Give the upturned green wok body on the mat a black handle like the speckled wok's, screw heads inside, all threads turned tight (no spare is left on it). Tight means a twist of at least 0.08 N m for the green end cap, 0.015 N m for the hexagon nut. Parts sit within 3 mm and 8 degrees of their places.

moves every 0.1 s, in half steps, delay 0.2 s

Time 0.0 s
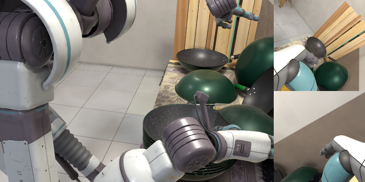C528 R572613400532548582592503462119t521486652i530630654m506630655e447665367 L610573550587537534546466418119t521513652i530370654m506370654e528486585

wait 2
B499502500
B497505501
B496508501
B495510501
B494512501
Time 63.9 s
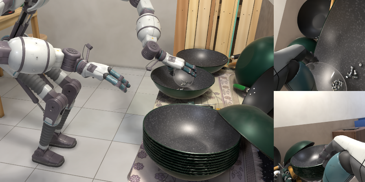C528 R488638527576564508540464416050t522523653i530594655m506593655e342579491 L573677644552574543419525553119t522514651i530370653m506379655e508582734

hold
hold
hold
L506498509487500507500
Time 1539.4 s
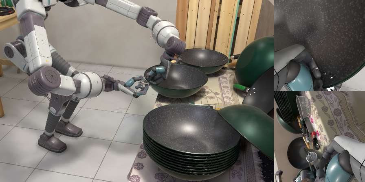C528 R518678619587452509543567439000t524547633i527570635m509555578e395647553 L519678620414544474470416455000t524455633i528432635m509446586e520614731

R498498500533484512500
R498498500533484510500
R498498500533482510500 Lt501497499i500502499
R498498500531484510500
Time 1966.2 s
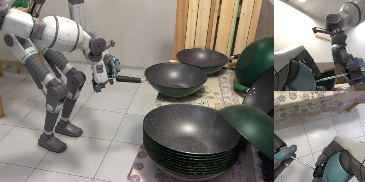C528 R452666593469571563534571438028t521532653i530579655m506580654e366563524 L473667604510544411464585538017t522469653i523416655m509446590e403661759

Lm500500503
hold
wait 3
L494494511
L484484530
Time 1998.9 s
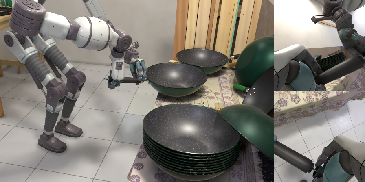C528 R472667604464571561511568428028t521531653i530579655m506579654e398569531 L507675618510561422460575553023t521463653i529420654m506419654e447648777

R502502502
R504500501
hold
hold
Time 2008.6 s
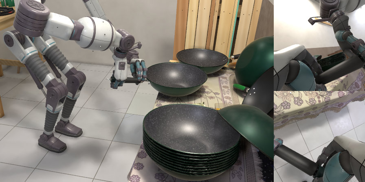C528 R475668605464575556513563424028t521531653i530578655m506580654e402569532 L507675618510561422460575553023t523463653i530420655m506420654e447648777

R499496506467492488500
R499496504467494488500
R501496506467494488500
R499496506467494490500 Lt502480494
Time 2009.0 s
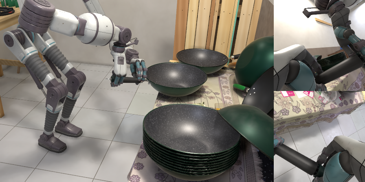C528 R475668605468587538521545413026t520532653i530578655m506579654e409567534 L507675618510561422460575553023t523463653i530420655m506420654e447648777

R501494506469494490500
R501494506469494488500
R501494506474494491500
R505496503t503514497m500494498
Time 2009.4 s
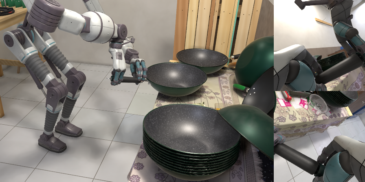C528 R475668605476596513528520406023t520535653i530578655m506579654e417567539 L507675618510561422460575553023t523462653i530419655m506420654e448648777

hold
hold
R504498499507502503500
R504498497520504506500
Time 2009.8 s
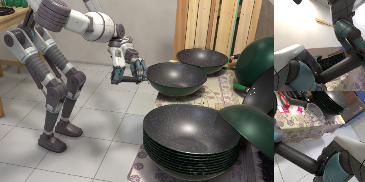C528 R475668605477597507530514406022t520536653i530577654m505578654e420567540 L507674618510561422460575553023t523462653i530419655m506419654e448648777

R505498495531506510500
R505498493535508511500
R504500491537508513500
R505500493537506513500
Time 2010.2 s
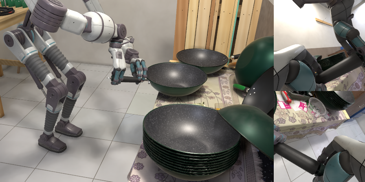C528 R475668605471592525525533409021t520535653i530577654m505578653e413567537 L507675618510561422460575553023t523462653i530419655m506419654e448648777

R505500493535506511500 Lt501481494
R505500493535508511500
R505500493535508511500e471504489
R505502493535508511500
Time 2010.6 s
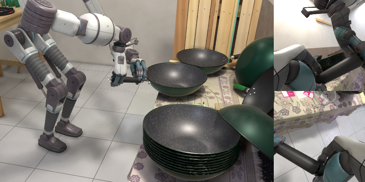C528 R475669605465582546518554417021t521535653i530576654m505577653e405568533 L507675618510561422460575553023t523462653i530419655m506419654e448648777

R505502493537508511500
R503502493537508511500
R503502493535508511500
R505504493535508513500
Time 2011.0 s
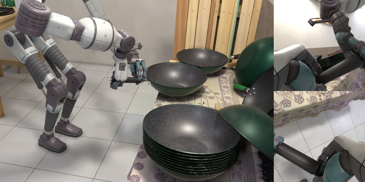C528 R475669605462564566508574433021t521535653i530576654m505577653e400571532 L507675617510561422460575553023t523462653i531419655m506419654e447648777

R503504495535508513500
R503504495535508511500t504514496m500496498
R503504495535508511500
R503506495537508511500
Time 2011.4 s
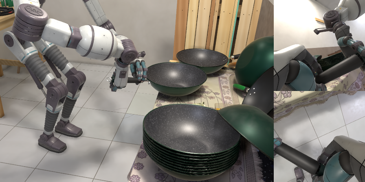C528 R475669605460539583496590456021t521535653i530576654m505577653e398577533 L507675617510561422460575553023t523462653i531419655m506419654e447648777

R503506495537508511500
R503506495535508511500e502532512
R504506497535508511500
R502506498535508511500 Lt500481494i499516495
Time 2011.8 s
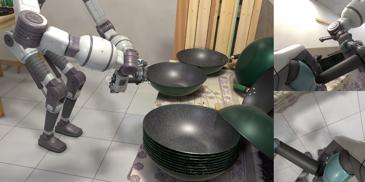C528 R475669605462517591488597477021t521535653i530576654m505577653e398584535 L507675617510561422460575553023t523462653i530419655m506419654e448648777

R502508498535508513500
R502508498535510513500
R502508500535510511500
R502508500535508511500
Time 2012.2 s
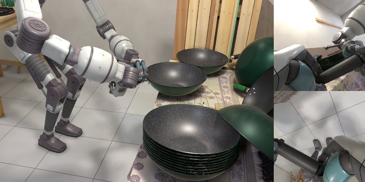C528 R475669605466490594478598502021t521535653i530575654m505576653e399593539 L507675618510562422460574553023t523462653i530419655m506419654e448648777

R502506500529506511500
R502504498
hold
hold
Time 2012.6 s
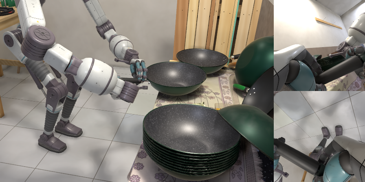C528 R475670605472468591471593523020t521535653i530575654m505576652e401600544 L507676618510562422460574553023t522463653i530420655m506420654e447648777

hold
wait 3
R500500498
R497500496
R497500496
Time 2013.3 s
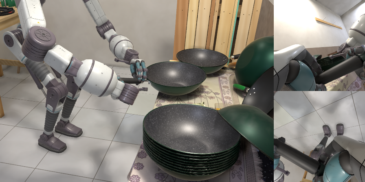C528 R475669605472468591471593524019t522536652i530575654m505576652e400600544 L507676618510562422460574553023t522463653i530420655m506420654e447648777

R497502496t502515497i499490497
hold
hold
hold
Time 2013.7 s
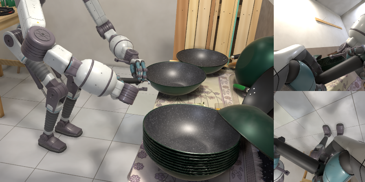C528 R474669605472468591471593524018t522536653i530574654m505575652e400600543 L507676618510562422460574553023t522463653i530420655m506420654e447648777

hold
hold
Rt500514496
hold
hold
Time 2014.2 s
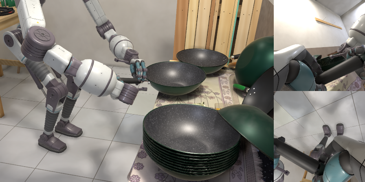C528 R474669605472468591471593524018t522536653i530574654m505575652e400600543 L507675617510562422460574553023t523463653i530420655m506421654e447648777

hold
R497502496
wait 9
R497500496
hold
Rt499514496m501498500
hold
hold
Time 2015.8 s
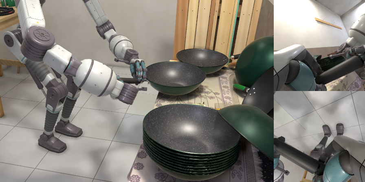C528 R474669605472468591471593524017t522537652i530574654m506575653e400599543 L507675617510562422460574554023t523464653i530420655m506421654e447648777

hold
hold
hold
hold
R499502496
R502504498
R504504499
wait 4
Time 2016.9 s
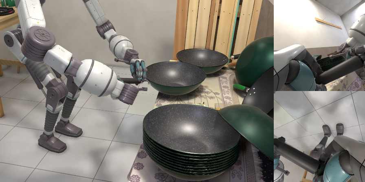C528 R475669605472468591471593524017t521537652i530574654m506575653e400600544 L507675618510562422460574553023t523464653i530420655m506421654e447648777

hold
hold
hold
R500500500500500500500
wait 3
Rt499512497i500492498
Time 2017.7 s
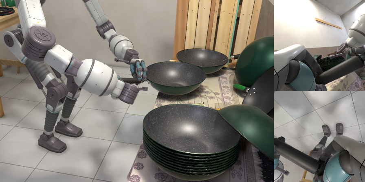C528 R475669606472468591471593523017t521537652i530574654m506575653e401599544 L507675618510562422460574553023t523464653i530421655m506421654e448648777

Rt500505499i500496499m500499500 Lt499480494i500514496m500504499
Rt500499500i500500499m500501500
Ri500501500
hold
Rt500501499i500501500m500502500
Rt500500499i500502500m500503500
Rt500496499i500507500m500507500
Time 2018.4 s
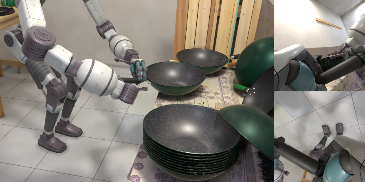C528 R475669606472468591471593523022t521533653i530575654m506576653e400599544 L507675618510561422460574553023t522464653i530420655m506421654e447648777

Rt500491500i500512501m500511501
Rt500488501i500514501m500513502
Rt500489501
Rt500496501
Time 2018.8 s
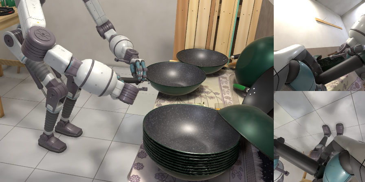C528 R475669605472468591471593524041t521525653i530587654m506587654e400600544 L507675618510561422460575553023t522463653i530420655m506421654e448648777

Rt500502500i500502500
hold
Rt500503500
hold
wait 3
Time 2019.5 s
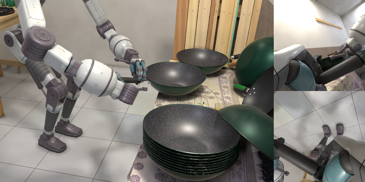C528 R475669605472468591471593524048t521523653i530592655m506592655e400600544 L507675618510561422460574553023t522463653i530420655m506421654e448648777

R498500498498510502500
R495500495495524505500
R491500494491532508500
R491500496489534508500
R491498498489534508500
